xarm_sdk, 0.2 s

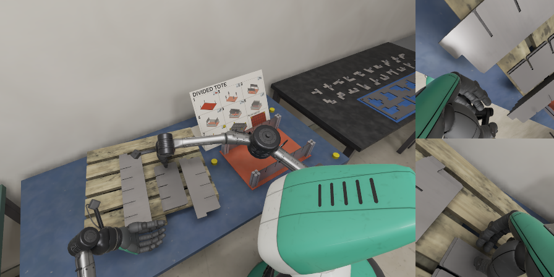R 703 -30 119, -6 3 -100, 85 -52 -7, 13, tips 15 33 124, 23 61 126, 6 61 125, -10 40 66, -22 39 59. L 504 167 159, -48 -87 -13, -18 -5 98, 27, tips 15 -26 125, 21 -68 125, 4 -68 125, -12 -68 122, -27 -70 109. Base. Camera 199 295 858, 44 -53 -72, -77 -63 -1
right.set_servo_cartesian([702.8, -29.9, 119.3, -176.2, 0.4, 58.5])
right.set_gripper_position(115)
right.move_thumb(14.7, 33.2, 124.1)
right.move_index(23.5, 61.3, 125.7)
right.move_middle(6.4, 61.0, 125.0)
right.move_ring(-9.7, 39.9, 66.4)
right.move_little(-21.6, 39.3, 59.3)
left.set_servo_cartesian([503.8, 167.5, 158.7, 97.8, -7.8, -29.9])
left.set_gripper_position(241)
left.move_thumb(14.9, -25.7, 124.6)
left.move_index(21.4, -67.6, 125.4)
left.move_middle(4.3, -68.3, 125.3)
left.move_ring(-12.4, -68.0, 121.5)
left.move_little(-27.0, -70.4, 109.3)
base.move(0.0, 0.0, 0.0)

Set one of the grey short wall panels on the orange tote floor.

right.set_servo_cartesian([688.7, -21.3, 116.3, -176.2, 0.5, 58.5])
right.set_gripper_position(121)
right.move_thumb(15.3, 32.8, 124.1)
right.move_middle(6.4, 61.7, 124.9)
right.move_ring(-9.7, 40.0, 66.7)
right.move_little(-21.4, 38.9, 59.3)
left.set_servo_cartesian([504.9, 176.8, 143.3, 92.9, -5.0, -26.7])
left.set_gripper_position(242)
left.move_thumb(15.0, -25.5, 124.6)
left.move_ring(-12.4, -68.9, 121.5)
left.move_little(-27.1, -70.6, 109.3)
base.move(0.1, 0.1, 0.0)
